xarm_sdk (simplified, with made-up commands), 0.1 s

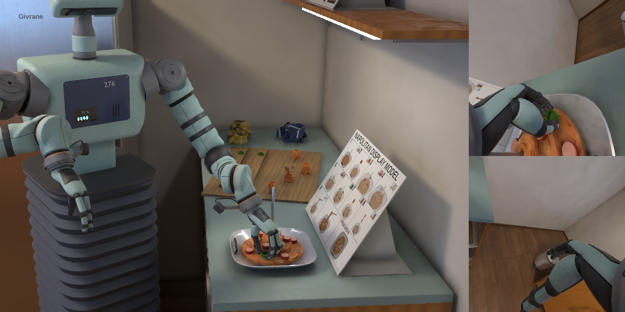R 420 -204 216, 0 0 -100, 100 0 0, 81, tips 13 -10 103, 18 89 104, 3 90 105. L 529 234 44, 0 3 -100, -96 -27 -1, 18, tips 13 -24 104, 18 -55 105, 3 -54 105. Base. Camera 1555 -618 752, -76 56 -32, 59 81 0
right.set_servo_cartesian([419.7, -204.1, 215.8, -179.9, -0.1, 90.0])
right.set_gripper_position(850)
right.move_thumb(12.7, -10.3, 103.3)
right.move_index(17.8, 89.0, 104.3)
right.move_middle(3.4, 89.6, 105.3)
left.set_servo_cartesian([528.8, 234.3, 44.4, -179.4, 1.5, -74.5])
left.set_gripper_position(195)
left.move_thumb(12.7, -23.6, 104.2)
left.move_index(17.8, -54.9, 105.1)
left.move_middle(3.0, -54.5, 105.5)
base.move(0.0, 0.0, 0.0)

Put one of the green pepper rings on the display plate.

right.set_servo_cartesian([419.8, -204.1, 215.8, -179.9, 0.0, 90.0])
right.move_thumb(12.6, -10.3, 103.3)
left.set_servo_cartesian([528.8, 234.5, 42.9, -179.4, 1.5, -74.6])
left.set_gripper_position(38)
left.move_thumb(12.8, -28.8, 102.8)
left.move_index(17.7, -52.9, 104.6)
left.move_middle(3.2, -51.8, 104.5)
base.move(0.2, -0.2, 0.0)
